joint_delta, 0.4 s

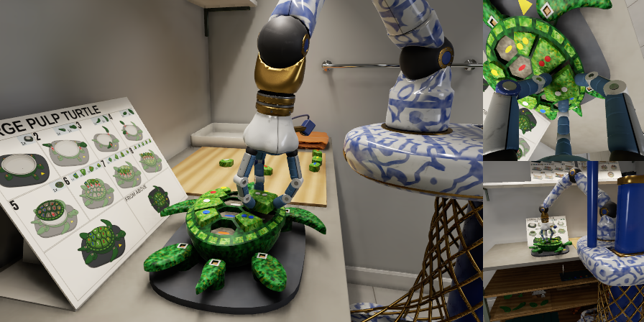R joints -35 41 23 100 -32 44 -37, 386 370 924, 12 -4 -99, -38 92 -8, 38, tips 0 -28 146, 23 13 146, -23 14 146. Torso joints 591. Base. Camera 301 887 1149, 22 -93 -29, -97 -23 -1

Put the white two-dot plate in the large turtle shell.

R502509497499495491498485t500506498i494497498m508495497
